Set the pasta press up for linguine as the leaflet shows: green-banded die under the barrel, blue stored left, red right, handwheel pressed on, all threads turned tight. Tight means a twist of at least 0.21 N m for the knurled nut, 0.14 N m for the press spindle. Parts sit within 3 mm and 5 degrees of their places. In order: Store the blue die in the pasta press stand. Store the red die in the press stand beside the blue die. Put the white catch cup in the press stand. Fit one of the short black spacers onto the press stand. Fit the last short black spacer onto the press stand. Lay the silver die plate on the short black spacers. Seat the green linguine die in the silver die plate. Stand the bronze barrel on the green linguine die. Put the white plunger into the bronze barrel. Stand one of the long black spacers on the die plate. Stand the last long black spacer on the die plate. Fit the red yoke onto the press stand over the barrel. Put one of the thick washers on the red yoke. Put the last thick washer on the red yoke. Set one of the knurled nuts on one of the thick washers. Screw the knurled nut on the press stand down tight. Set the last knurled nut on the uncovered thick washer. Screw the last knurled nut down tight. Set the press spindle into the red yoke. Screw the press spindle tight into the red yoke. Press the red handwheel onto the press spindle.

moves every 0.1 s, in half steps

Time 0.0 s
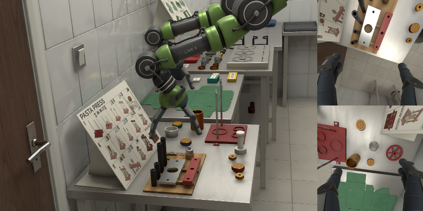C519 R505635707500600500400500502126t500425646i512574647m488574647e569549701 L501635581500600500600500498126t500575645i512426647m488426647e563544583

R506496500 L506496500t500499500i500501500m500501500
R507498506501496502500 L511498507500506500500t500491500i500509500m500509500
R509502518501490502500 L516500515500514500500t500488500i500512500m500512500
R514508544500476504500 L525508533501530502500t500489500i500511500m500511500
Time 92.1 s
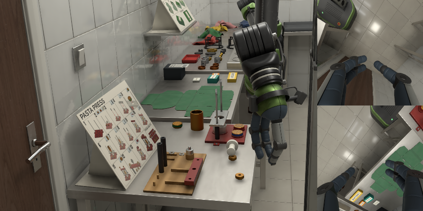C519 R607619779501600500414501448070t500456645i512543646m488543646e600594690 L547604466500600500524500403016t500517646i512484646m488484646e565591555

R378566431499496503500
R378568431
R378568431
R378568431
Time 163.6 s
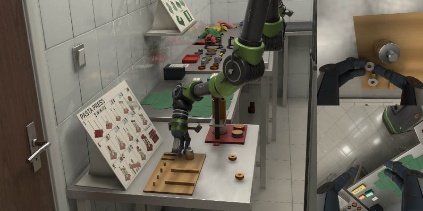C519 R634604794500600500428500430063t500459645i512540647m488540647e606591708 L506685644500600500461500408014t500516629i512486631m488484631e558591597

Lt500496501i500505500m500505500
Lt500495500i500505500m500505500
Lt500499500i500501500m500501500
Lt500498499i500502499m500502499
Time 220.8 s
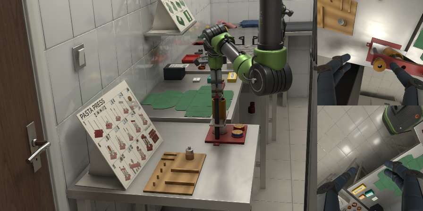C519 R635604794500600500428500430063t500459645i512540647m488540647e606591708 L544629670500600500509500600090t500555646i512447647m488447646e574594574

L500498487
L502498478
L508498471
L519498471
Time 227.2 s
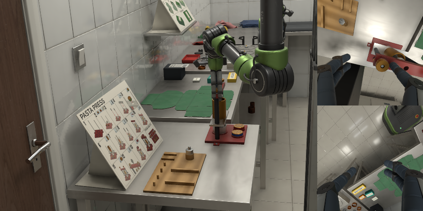C519 R635604794500600500428500430063t500459645i512540647m488540647e606591708 L544630668500600500508500600090t500555646i512447647m488447646e574594572

hold
L500498494
L501498487
L510498481
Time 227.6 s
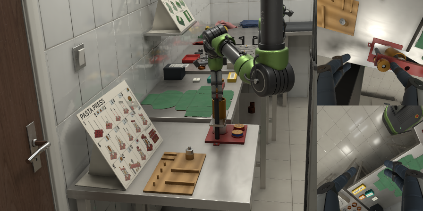C519 R635604794500600500428500430063t500459645i512540647m488540647e606591708 L544630667500600500508500600090t500555646i512447647m488447646e575594572

L519498478
L527500469
L529500457t500497500
L514500446t500494500
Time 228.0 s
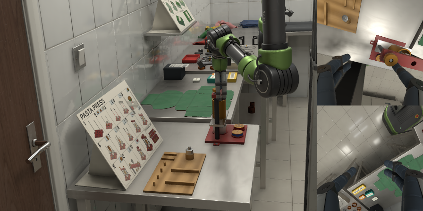C519 R635605794500600500428499430063t500459645i512540647m488540647e606591708 L548630663500600500509500600096t500560645i512447647m488447646e576593567

L493500441t500492501
L463502452t500490501
L443500474t500492501
L439502508t500495500
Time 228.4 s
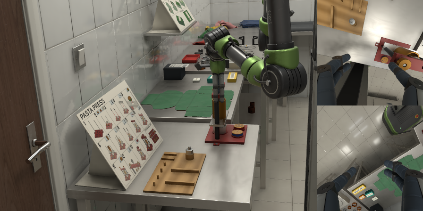C519 R635604794499600500428500430063t500459645i512540647m488540647e606591708 L543630656500600501509499600087t500551646i512447647m488447646e580592562

L451500535t500501500
L481500552t500503500
L511500553t500504500
L541500536
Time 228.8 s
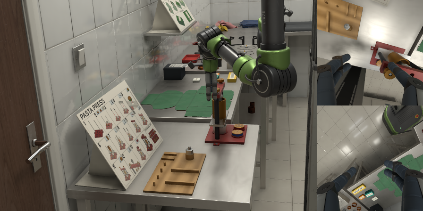C519 R634604794500600500428500430063t500459645i512540647m488540647e606591708 L539630664500600500508500600087t500551646i512447647m488447646e576593570

L561500514t500505500
L566500477
L556500449
L523500431t500495501
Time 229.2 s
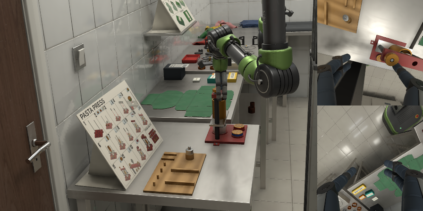C519 R635605794499600500428499430063t500459645i512540647m488540647e606591708 L549630662500600500508500600096t500561645i512447647m488447646e577593566

L488500430t500492501
L455500449t500493501
L438500478
L440502516t500499500
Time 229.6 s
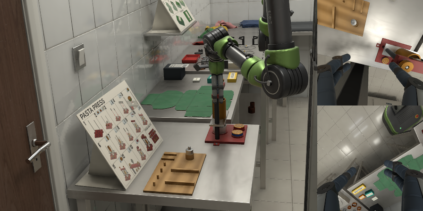C519 R635604794500600500428500430063t500459645i512540647m488540647e606591708 L542630654500600501508499600089t500553646i512447647m488447646e581592562

L455500545t500501500
L486500561
L517498558
L548498537
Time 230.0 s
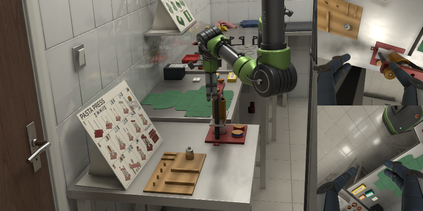C519 R634605794500600500428500430063t500459645i512540647m488540647e606591708 L539630664500600500508500600089t500553646i512447647m488447646e576593570

L566498510t500501499
L567500475t500500499
L552500446t500496500
L519500431t500492501
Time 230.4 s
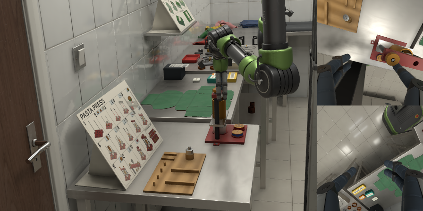C519 R635605794499600500428499430063t500459645i512540647m488540647e606591708 L549630662500600500508500600096t500561644i512447647m488447646e577593566

L482500430t500490501
L450500453t500491501
L437500485t500497501
L443500524t500501500
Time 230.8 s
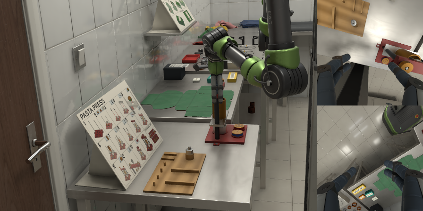C519 R635604794500600500428500430063t500459645i512540647m488540647e606591708 L542630655500600501508499600087t500551646i512447647m488447646e581592562

L459500550t500503500
L488498560
L515498556
L534498545
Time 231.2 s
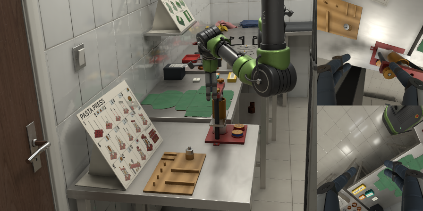C519 R634605794500600500428500430063t500459645i512540647m488540647e606591708 L539630665500600500508500600089t500554646i512447647m488447646e576593571

L542500533
L535500519
hold
hold
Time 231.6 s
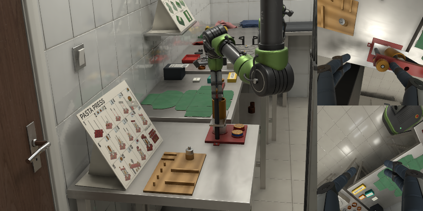C519 R635604794500600500428500430063t500459645i512540647m488540647e606591708 L544630668500600500508500600090t500554645i512447647m488447646e574594572

hold
hold
L500498506500492500500t500496500i500503500m500505500
L502498516500486500500t500488500i500511500m500512500
L503498525500478500500t500488500i500511500m500512500
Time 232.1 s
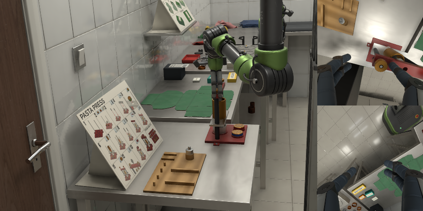C519 R634604794500600500428500430063t500459645i512540647m488540647e606591708 L544630670500600500505500600083t500551645i512450647m488451646e574594573

L504500528500476500500t500488500i500511500m500512500
L502498529500474500500t500488500i500512500m500512500
L504498526502478499500t500488500i500512500m500512500
L502498516502484499500t500488500i500512500m500512500
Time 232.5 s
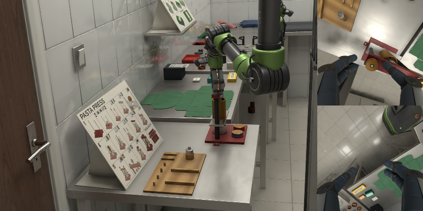C519 R635604794500600500428500430063t500459645i512540647m488540647e606591708 L545630675500600500491500600054t500536646i512464647m488466647e572594577

Lt500499500i500501500m500501500
Lt500491498i500507499m500507499
Lt500496500i500504500m500503500
Lt500492498i500507499m500506499
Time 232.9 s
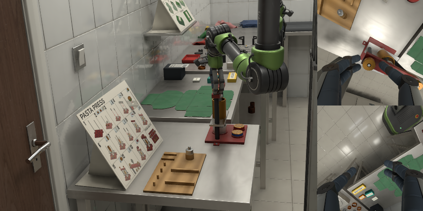C519 R635604794500600500428500430063t500459645i512540647m488540647e606591708 L545630676500600501487499599038t500527645i512471647m488473646e572594578

Lt500483494i500515496m500514496
Lt500496500i500505500m500504500
Lt500499502i500503501m500502501
Lt500498500i500502500m500503500
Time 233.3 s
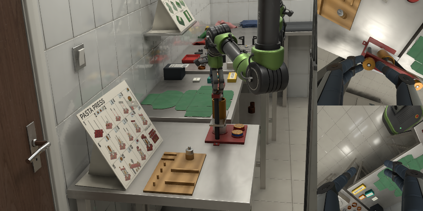C519 R635604794500600500428500430063t500459645i512540647m488540647e606591708 L545630676500600501487499599026t500521645i512478646m488478646e572594578

Lt500479491i500517494m500517494
Lt500472485i500523490m500523491
Lt500478489i500518493m500518493
Lt500475487i500520492m500521492
Lt500476488
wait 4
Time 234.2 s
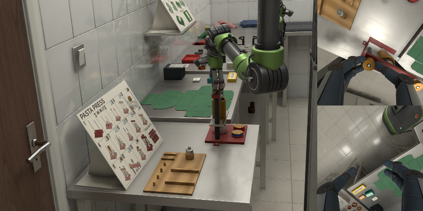C519 R634604794500600500428500430063t500459645i512540647m488540647e606591708 L545630676500600500487500599019t500518643i512482645m488481645e572594578

L501498497501510502500
L501498497501526502500
L503498497500550500500
L503498497500574500500
